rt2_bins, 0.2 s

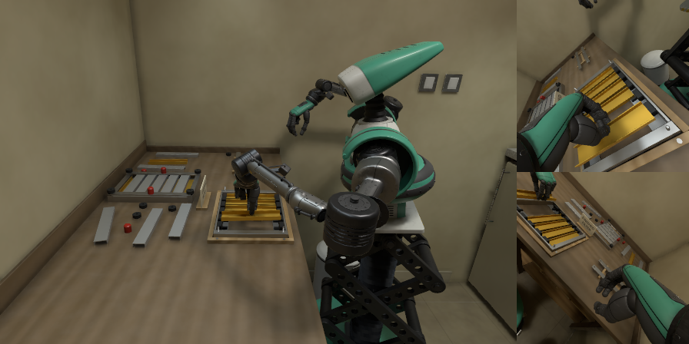R 328 -307 196, 0 1 -100, 87 49 0, 15, tips 15 32 124, 24 62 125, 6 62 125, -10 41 66, -22 39 60. L 398 199 76, -1 0 -100, -26 97 1, 0, tips 15 -41 124, 23 -54 125, 7 -54 125, -10 -42 56, -22 -42 51. Base. Camera 176 1074 573, 21 -90 -38, -97 -24 3

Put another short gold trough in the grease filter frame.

0 128 128 128 128 128 128 214 128 128 128 128 128 128 128 128 128 128 128 128 128 128 128 128 129 126 128 128 128 255 128 128 128 128 128 128 128 128 128 128 128 128 128 128 128 128 128 128
